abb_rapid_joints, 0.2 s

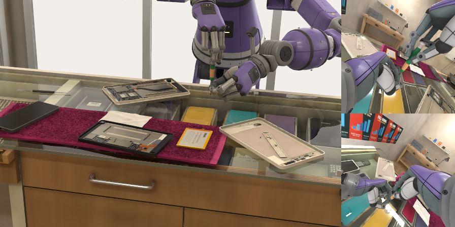R joints 123 17 -84 75 66 -64 43, 657 37 131, 10 7 -99, 93 34 12, 5, tips 15 36 125, 23 53 125, 7 57 126, -10 41 63. L joints 88 39 -67 88 57 -24 85, 661 25 46, 16 -88 -45, -98 -18 0, 0, tips 18 -40 105, 19 -52 107, 6 -44 63, -10 -42 56. Torso joints 420. Camera 1964 187 538, -90 -18 -39, -20 98 2
T_ROB_R: MoveAbsJ [122.7,16.6,-84.2,74.6,66.3,-63.6,43.3], vmax, fine, tool0;
T_ROB_R: g_MoveTo 4.6;
T_ROB_R: Set_thumb [14.9,35.5,125.4];
T_ROB_R: Set_index [22.9,53.0,125.2];
T_ROB_R: Set_middle [6.9,57.4,126.4];
T_ROB_R: Set_ring [-9.8,41.0,63.3];
T_ROB_L: MoveAbsJ [88.2,38.6,-67.4,87.9,56.9,-24.2,84.8], vmax, fine, tool0;
T_ROB_L: g_MoveTo 0.0;
T_ROB_L: Set_thumb [18.2,-39.8,105.5];
T_ROB_L: Set_index [19.2,-51.7,107.4];
T_ROB_L: Set_middle [6.3,-44.5,62.6];
T_ROB_L: Set_ring [-10.0,-42.2,56.2];
Set_torso [420.5];

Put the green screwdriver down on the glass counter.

T_ROB_R: MoveAbsJ [122.8,16.6,-84.2,74.6,66.4,-63.7,43.3], vmax, fine, tool0;
T_ROB_R: g_MoveTo 0.0;
T_ROB_R: Set_thumb [15.4,47.0,121.4];
T_ROB_R: Set_index [22.9,50.0,123.7];
T_ROB_R: Set_middle [5.9,50.4,122.9];
T_ROB_R: Set_ring [-9.8,41.0,62.9];
T_ROB_L: MoveAbsJ [88.2,38.6,-67.4,87.9,56.8,-24.2,84.8], vmax, fine, tool0;
T_ROB_L: g_MoveTo 0.4;
T_ROB_L: Set_thumb [18.4,-44.8,102.9];
T_ROB_L: Set_index [20.7,-45.1,103.4];
T_ROB_L: Set_middle [6.2,-44.5,62.5];
T_ROB_L: Set_ring [-10.0,-42.7,56.2];
